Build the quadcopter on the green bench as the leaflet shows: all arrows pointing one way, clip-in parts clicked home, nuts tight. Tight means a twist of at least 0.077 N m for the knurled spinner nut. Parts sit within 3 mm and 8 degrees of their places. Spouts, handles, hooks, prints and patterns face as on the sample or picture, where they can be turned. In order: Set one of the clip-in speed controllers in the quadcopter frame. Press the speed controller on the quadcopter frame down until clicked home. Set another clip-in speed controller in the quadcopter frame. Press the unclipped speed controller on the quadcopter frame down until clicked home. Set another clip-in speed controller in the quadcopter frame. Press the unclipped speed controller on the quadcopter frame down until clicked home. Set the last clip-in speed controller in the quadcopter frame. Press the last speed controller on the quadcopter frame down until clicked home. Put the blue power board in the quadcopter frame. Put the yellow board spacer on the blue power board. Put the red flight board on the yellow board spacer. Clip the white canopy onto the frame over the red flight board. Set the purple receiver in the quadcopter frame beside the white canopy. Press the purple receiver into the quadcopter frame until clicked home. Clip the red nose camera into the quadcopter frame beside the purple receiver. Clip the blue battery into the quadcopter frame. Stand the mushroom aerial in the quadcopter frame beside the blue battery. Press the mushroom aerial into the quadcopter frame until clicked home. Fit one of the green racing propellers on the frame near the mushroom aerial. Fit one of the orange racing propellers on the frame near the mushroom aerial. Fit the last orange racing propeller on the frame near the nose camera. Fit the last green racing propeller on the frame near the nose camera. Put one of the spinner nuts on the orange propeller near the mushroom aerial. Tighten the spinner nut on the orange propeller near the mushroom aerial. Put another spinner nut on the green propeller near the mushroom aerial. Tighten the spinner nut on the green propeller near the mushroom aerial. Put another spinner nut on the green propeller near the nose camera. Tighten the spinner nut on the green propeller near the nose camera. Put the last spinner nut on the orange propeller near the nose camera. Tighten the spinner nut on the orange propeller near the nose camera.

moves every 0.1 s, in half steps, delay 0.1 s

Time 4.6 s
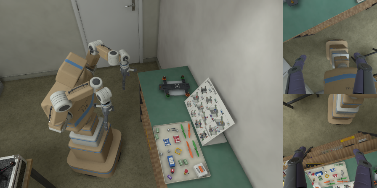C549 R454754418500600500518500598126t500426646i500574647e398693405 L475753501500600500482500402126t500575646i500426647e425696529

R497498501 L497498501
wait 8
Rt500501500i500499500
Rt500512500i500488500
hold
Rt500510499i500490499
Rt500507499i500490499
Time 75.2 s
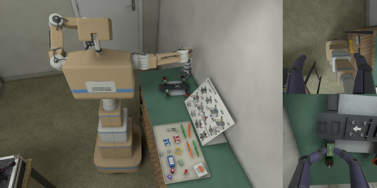C549 R600808562500600499400500491015t500485646i500517646e575711522 L400753585500600500600500501126t500575646i500426647e357664555

hold
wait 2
Rt500506498i500490497
Rt500501500i500499500
Rt500498500i500502500
Rt500496500i500504500
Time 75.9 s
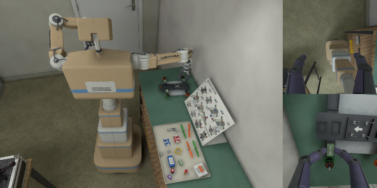C549 R600809562500600499400500491017t500484646i500518647e575711522 L400753585500600500600500501126t500575646i500426647e357664555

R497494498
R497490498t500496500
R497486498
R498484496t500498500
R496486495t500505500i500495500
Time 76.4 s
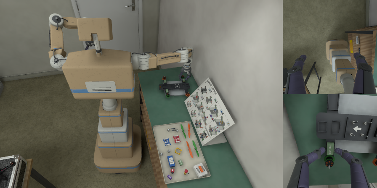C549 R600808562500600500400500491026t500479646i500521646e575711521 L400753585500600500600500501126t500575646i500426647e357664555

R495486497
R495488497t500505500
R495488497t500505500i500495500
Rt500505500i500495500
R497494498t500505500i500495500
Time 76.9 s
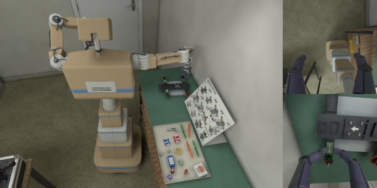C549 R600805562500600500400500492012t500486646i500515647e576710520 L400753585500600500600500501126t500575646i500426647e357664555

Rt500505500i500495500
Rt500505500i500495500
R497498498t500505500i500495500
R497502498i500495500
R498504496t500502499i500497499
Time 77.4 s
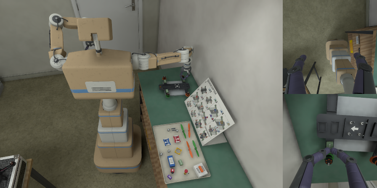C549 R600805562500600500400500491000t500494646i500508647e576709520 L400753585500600500600500501126t500575646i500426647e357664555

R498506496t500510496i500487494
R498506496t500505498i500494497
R495510497t500507497i500490496
R495514497t500514493i500479489
R495518497t500521488i500470481
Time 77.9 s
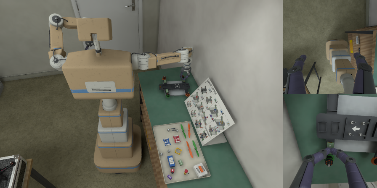C549 R600806562500600500400500492000t500495646i500507646e576710521 L400753585500600500600500501126t500575646i500426647e357664555

R496522495
R496526495
R496528495i500471483
R501500498500500500500
R499498497
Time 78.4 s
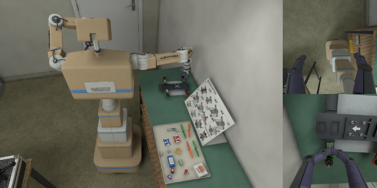C549 R600807562501600500400501492000t500496644i500506645e575711521 L399753585500600500600500501126t500575646i500426647e357664555

R499500497
R496500495
hold
hold
R493496496499500502500
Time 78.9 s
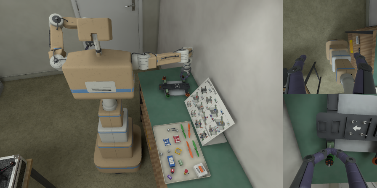C549 R600807562501600500400501492000t500496645i500506646e576710521 L400753585500600500600500501126t500575646i500426647e357664555

R494490494t500514492i500477487
R496478495t500500498i500493496
R493468491t500488501i500508500
R485466477t500486501i500512501
R479470460
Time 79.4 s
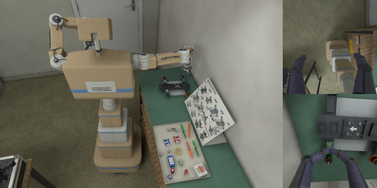C549 R599803561500600500400500492003t500489645i500509645e577709519 L400753585500600500600500501126t500575646i500426647e357664555

R471478439
R462486422t500499500
R454490408
R452496404
R453506407
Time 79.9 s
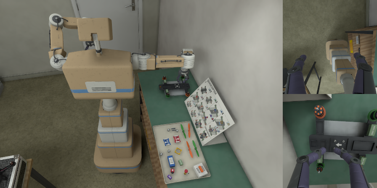C549 R591799543501600500400501492020t500481646i500518647e580704499 L400753585500600500600500501126t500575646i500426647e357664555

R454514408
R461518421e493492445
R466520431e492494454
R474518445e493498468
R480512456
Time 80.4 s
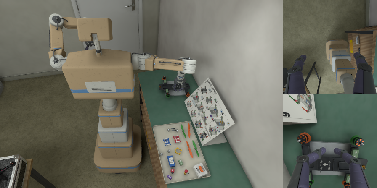C549 R581804523500600500400500492020t500481646i500518647e579700481 L400753585500600500600500501126t500575646i500426647e357664555

R483508467
R487504478
hold
hold
R499498497
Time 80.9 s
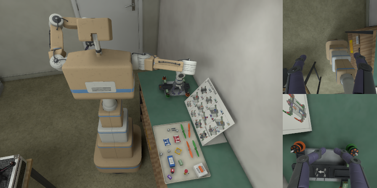C549 R578806517500600500400500492020t500481646i500518647e578699477 L400753585500600500600500501126t500575646i500426647e357664555

hold
B500500499
B496500491
B489501475
B481502458
B474503444
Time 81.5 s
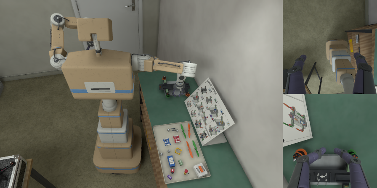C549 R579806508500600499400500497020t500481646i500518647e577699470 L404753584500600499600500496126t500575646i500426647e359664556

R497496494 B470503436
B469504432
B470504434
B474503442
B479502452
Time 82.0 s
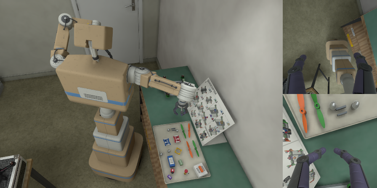C549 R577806459500600500402500520020t500481646i500518647e567699425 L424753573500600500596500474126t500575646i500426647e373664557

B487501470
hold
hold
hold
hold
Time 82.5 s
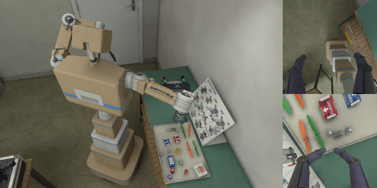C549 R574806444500600500404500527020t500481646i500518647e560699407 L430753570500600500594500467126t500575646i500426647e380664557

hold
hold
hold
hold
hold
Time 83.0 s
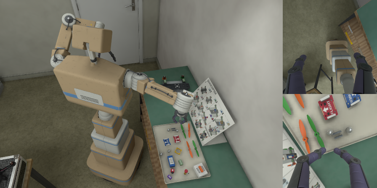C549 R574806444500600500404500527020t500481646i500518647e559699406 L430753570500600500594500467126t500575646i500426647e379664557

hold
R498496496t500499500i500501500
R496498484500498500500t500496500i500504500
R496500467500494500500
R495500446501490498500
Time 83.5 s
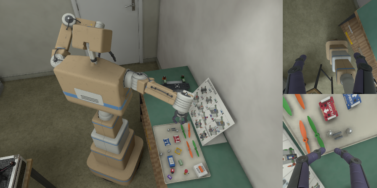C549 R573806442500600500403500526024t500479646i500520647e559699406 L430753570500600500594500467126t500575646i500426647e379664557

R493500429501484498500
R491502409500480500500e462480459
R493504398500476500500e457484458
R491504393500476500500
R490502387500476500500
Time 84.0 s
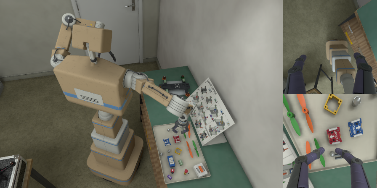C549 R572808421500600500400500509028t500477646i500522647e550694397 L430753570500600500594500467126t500575646i500426647e379664557

R493500387500476500500
R493502389500476500500
R492502388501474498500e473500479
R491500393501474498500e476506481
R491498404500476500500
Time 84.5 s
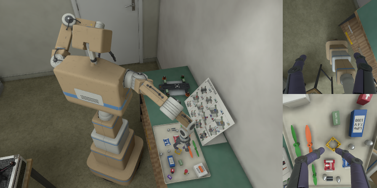C549 R571809391500600501401500487028t500477646i500522647e542691390 L430753570500600500594500467126t500575646i500426647e380664557

R493500417498478499500
R495504434498480499500
R494508450498484499500
R497510466500490500500
R497512482e494522494
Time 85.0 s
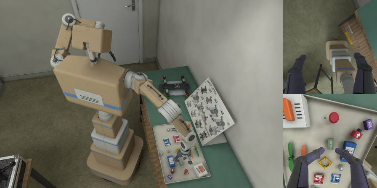C549 R570810373500600500405500470028t500477646i500522647e539693388 L430753570500600500594500467126t500575646i500426647e380664557

R498508492
hold
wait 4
R498498499
hold
hold
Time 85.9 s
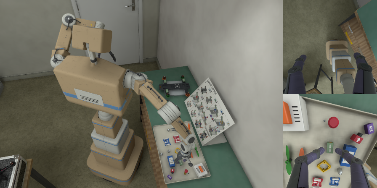C549 R570812372500600500405500469028t500477646i500522647e539696387 L430753570500600500594500467126t500575646i500426647e380664557

hold
R495508501
R494518503500502500500
R496520502e494528494
R498516499t500505500i500495500e492526490
Re491520495
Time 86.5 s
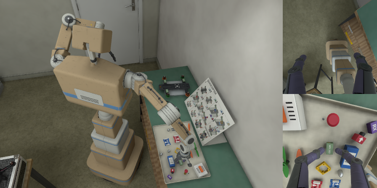C549 R570816372500600500405500470028t500477646i500522647e538700387 L430753570500600500594500467126t500575646i500426647e380664557

R497500498t500505500i500495500
Rt500505500i500495500
Rt500502500i500495500
Rt500503499i500494498
Rt500507497i500488495
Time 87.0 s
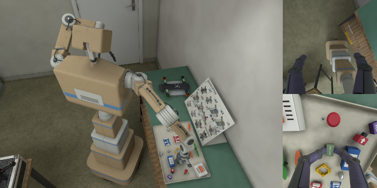C549 R570817372500600500405500470017t500483646i500517647e537702386 L430753570500600500594500467126t500575646i500426647e380664557

R498496499t500511495i500484493
R498486499
R498474499t500512496i500484494
R498466499t500511496
R496464500
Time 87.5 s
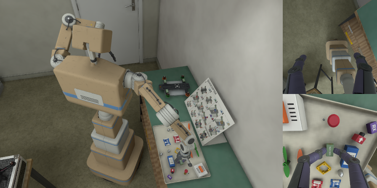C549 R570814372500600500405500470015t500484646i500516646e537700386 L430753570500600500594500467126t500575646i500426647e380664557

R496470500
R498480499
R498490499
hold
hold
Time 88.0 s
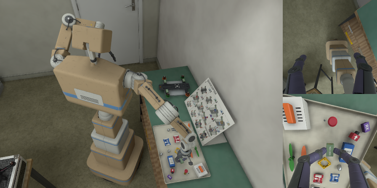C549 R570809372500600500405500470015t500484646i500516647e536695386 L430753570500600500594500467126t500575646i500426647e380664557

B503500505
B510502518
R499496502 B517504531
R499494506 B519504535
B515503527
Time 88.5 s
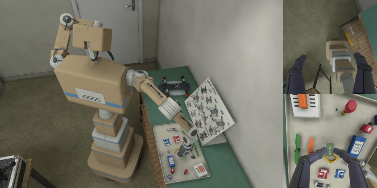C549 R576809385500600501407500464015t500484646i500516647e540695394 L424752574500600500596500472126t500575646i500426647e376664558

hold
hold
hold
hold
hold
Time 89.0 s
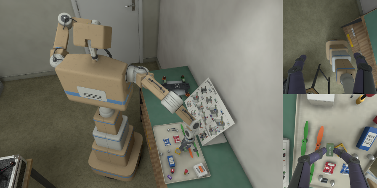C549 R579809392500600500408500461015t500484646i500516647e544695404 L421752576500600500597500476126t500575646i500426647e372664559

hold
hold
hold
hold
R499498513
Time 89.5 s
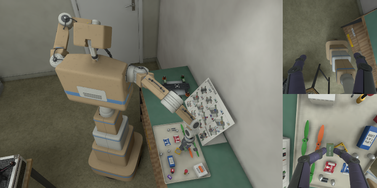C549 R579809393500600500408500461015t500484646i500516647e544695404 L421753577500600500597500476126t500575646i500426647e372664559

R499496534
R499496557500502500500
R500494574500504500500
R501496596501506498500
R501496608500506500500
